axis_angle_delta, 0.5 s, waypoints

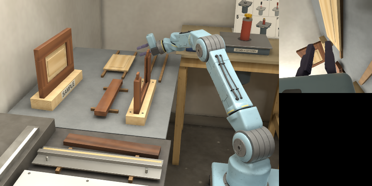R 550 -557 897, 93 0 -38, -38 -1 -93, 24. Base. Camera 300 1090 1503, 14 -88 -44, -99 -16 2

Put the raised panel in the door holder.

position: 3.4 -0.4 -6.3; rotation: 0.03 0.00 -1.00 1.4
base: 0.0 0.0 0.0
